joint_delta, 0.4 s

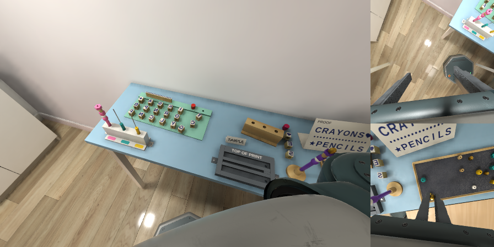R joints 64 141 -98 126 -87 58 -142, 51 -653 130, 0 0 -100, -82 -57 1, 14. L joints 118 76 -86 116 -69 115 -135, 423 457 390, 0 0 -100, 0 -100 0, 128. Torso joints 825. Base. Camera 120 -25 634, 57 -21 -80, -35 -94 0

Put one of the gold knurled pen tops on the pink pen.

R419441752529610606559495 B500500500
